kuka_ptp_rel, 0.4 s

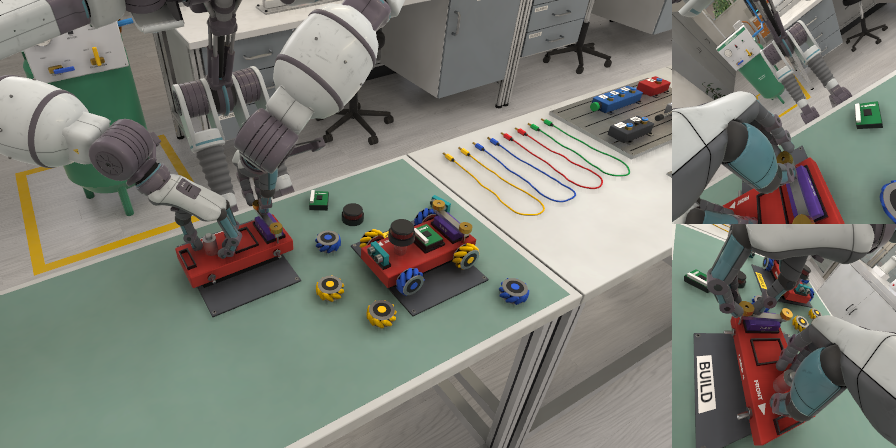R joints 88 79 -81 124 78 -41 -5, 564 -283 76, -1 0 -100, 65 76 -1, 37, tips 22 30 153, 34 86 154, 9 87 154. L joints 132 -1 -127 88 -27 71 57, 522 -155 107, -5 -1 -100, 100 0 -5, 16, tips 22 -38 153, 34 -74 154, 9 -76 154. Torso joints 451. Base. Camera 1369 -455 780, -67 38 -64, 50 86 -1

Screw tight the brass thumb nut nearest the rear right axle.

R: PTP_REL {A1 0.01, A2 -0.12, A3 -0.10, A4 -0.04, A5 -0.15, A6 -0.03, A7 0.14}
R: GRIP(45.4)
R: SET_middle({middle_x 1.0, middle_y -0.2, middle_z 0.9})
L: PTP_REL {A1 -10.42, A2 -0.77, A3 13.82, A4 -1.73, A5 -24.40, A6 22.03, A7 -11.69}
L: GRIP(1.4)
